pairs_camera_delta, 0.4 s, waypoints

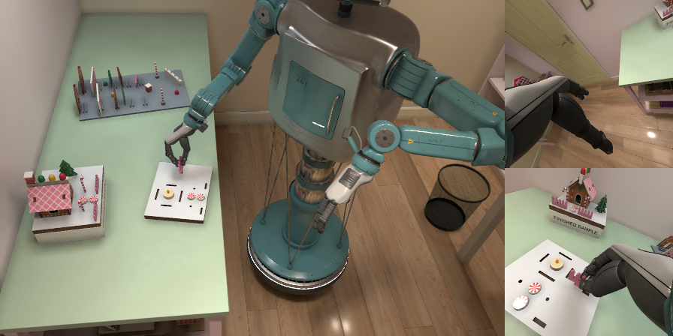R -238 -19 1470, 7 89 45, -100 5 7, 1, tips 15 39 124, 22 54 125, 4 55 125. L 194 107 1075, -6 68 73, 69 -51 52, 96, tips 15 12 123, 21 -106 124, 4 -106 125. Base. Camera 1162, 6 -68 -73

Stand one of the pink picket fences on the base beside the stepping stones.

R: position x=+56 y=+85 z=-63 rotation rx=+0.1 ry=+3.5 rz=+1.1 grip=-1 thumb thumb_x=+1 thumb_y=+11 thumb_z=-4 index index_x=-1 index_y=-8 index_z=-3 middle middle_x=+0 middle_y=-4 middle_z=-2 | L: position x=+0 y=+0 z=+0 | base forward=+0 left=+0 turn_left=+0.0
